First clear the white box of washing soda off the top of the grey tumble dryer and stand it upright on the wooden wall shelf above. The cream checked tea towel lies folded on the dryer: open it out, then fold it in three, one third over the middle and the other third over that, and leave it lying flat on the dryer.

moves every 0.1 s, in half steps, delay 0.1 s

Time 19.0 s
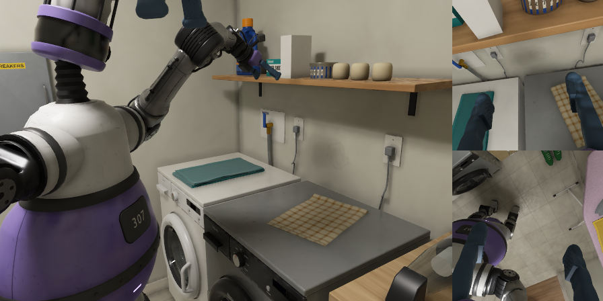C515 R487490348500600500474500404100e418472333 L541519564564561547560500420095e486490460

L521590452486498517500e518538476
L523590453486498517504e518538478
L527590452487498519500e518538484
L529590453485498519500
L534586456485498519500
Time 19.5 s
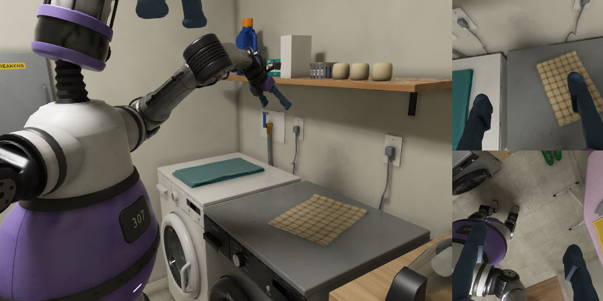C515 R487490348500600500474500404100e418472333 L547545550551576539561500421099e491501454

L539584456486496517500
L546584458486494515500
L552580459486494515500
L557576461484494517500
L560574463484494517500
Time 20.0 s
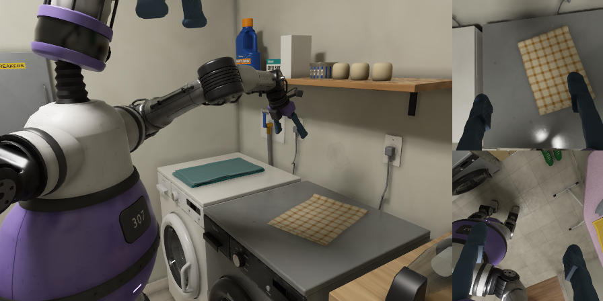C515 R487490348500600500474500404100e418472333 L559568538536588530565500424099e498513453

L563574466484492517500
L559568467484494516500
L534540481490496509500
L510512493
L499498498
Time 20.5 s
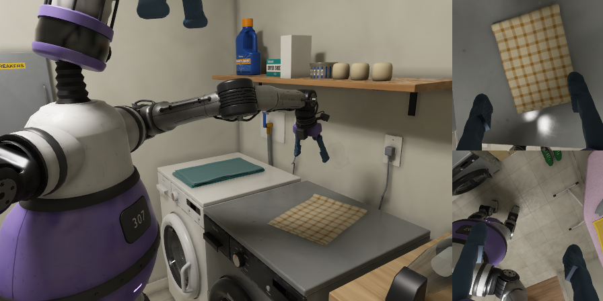C515 R487490348500600500474500404100e418472333 L574587530519596520569501428099e507525462

hold
hold
hold
L502500499
L503500501
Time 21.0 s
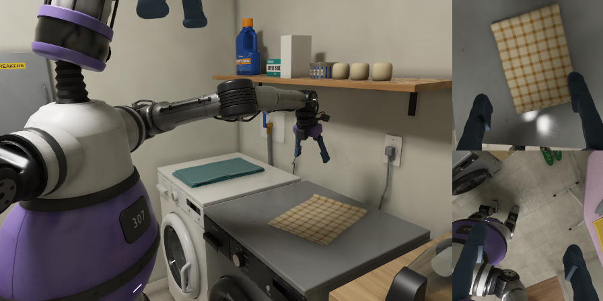C515 R487490348500600500474500404100e418472333 L574586530520596520569500428099e507524462

hold
hold
hold
L500500500
R500502500 L500502500
R500510500e500510500 L500512500e499504503
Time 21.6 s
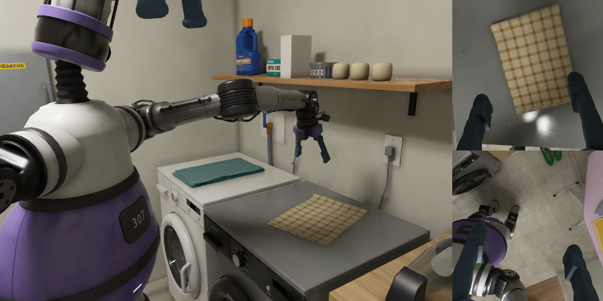C515 R487490348500600500474500404100e418472333 L574587530520596520569500428099e507525462

R500524500e500526500 L500524500e499520503
R500538500e500538500 L500536500e501536502
R500548500e499542496 L502546499e500544500
R500552500e496544495 L500552500e503546501
R500544500e499542498 L500546500e500544500
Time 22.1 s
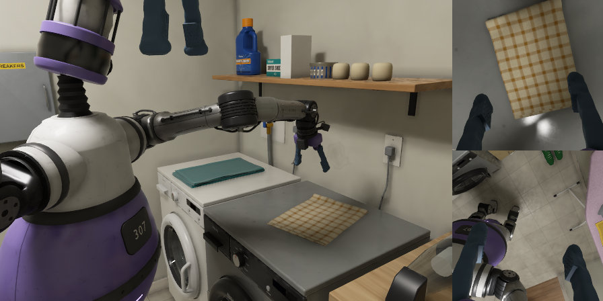C515 R487501348500600500474500404100e417482332 L574598530520596520569500428099e507534462

R500542500e500542500 L500542500e500542500
R500540500e500540500 L500540500e500540500
R500538500e500540500 L500538500e500540500
R500538500e500540500 L500538500e500540500
R500540500e501540502 L500538500e500540500
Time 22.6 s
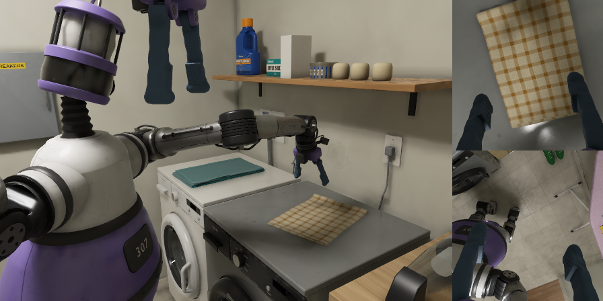C515 R487511348500600500474500404100e417491332 L574608530520596520569500428099e507543462

R502540499e501540502 L500540500e501540502
R500538500e501540502 L500538500e501540502
R500530500e504540505 L500530500e500536500
R500518500e504528507 L500518500e498524501
R500506500e501510504
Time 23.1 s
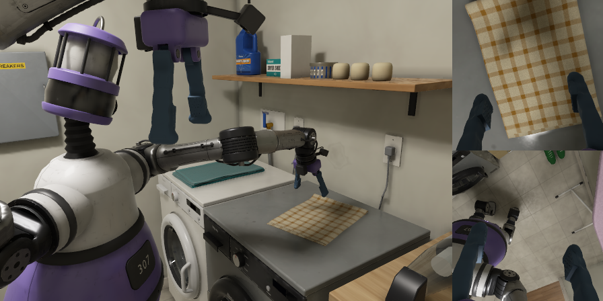C515 R487521348500600500474500404100e418504333 L574618530520596520569500428099e507556462

L500500500
hold
hold
L521530508490500509500
L540558513483498518500
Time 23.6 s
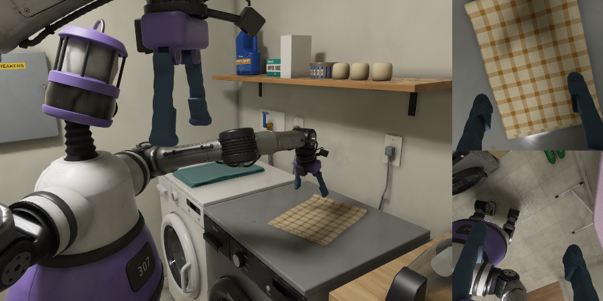C515 R487521348500600500474500404100e418504333 L575618530520596519569500428099e507555462

L543570516481496519500
L535570510484498516500
L520574504
L509576501496500501500
L503556501
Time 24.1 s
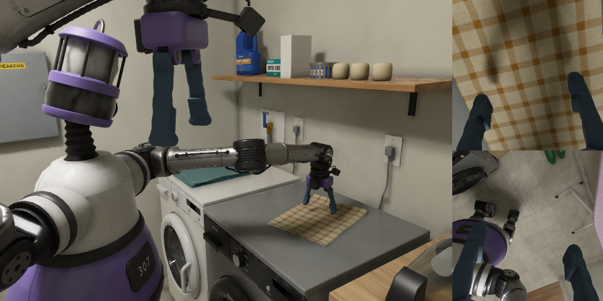C515 R487521348500600500474500404100e418504333 L583638532506600506570501429099e516568483

L501530502
L499518498
L499514498
L499514498
hold
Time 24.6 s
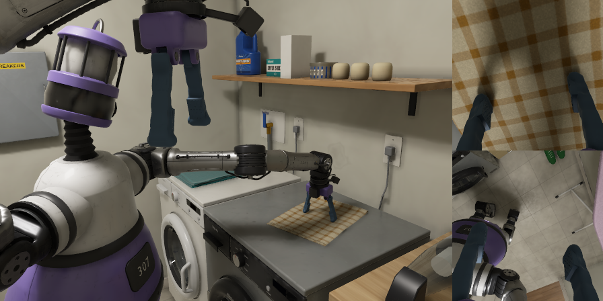C515 R487521348500600500474500404100e418504333 L584644533506600506570500429100e516573485

hold
L491512492494484506500
L483510484487466511500
L478508477485460511500
L473508475485460511500
L471508474482460510500
